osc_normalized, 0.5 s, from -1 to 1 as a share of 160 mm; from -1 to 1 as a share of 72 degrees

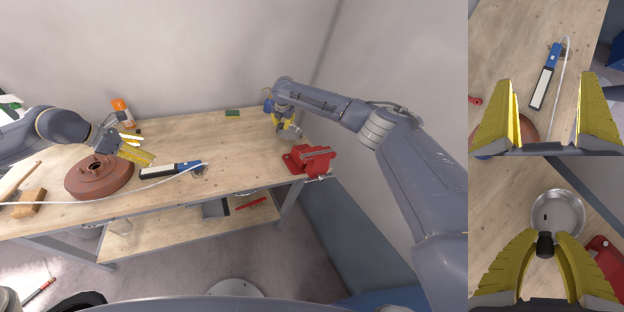R 804 -224 108, 35 -24 -90, -60 -80 -2, 31. L 521 345 171, 42 -49 -77, -76 -65 0, 109. Camera 101 3 586, 70 2 -72, 3 -100 0

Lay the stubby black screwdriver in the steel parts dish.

[0.146, -0.274, -0.172, -0.009, -0.129, -0.182, 1.00, 0.000, 0.000, 0.000, 0.000, 0.000, 0.000, -0.99]
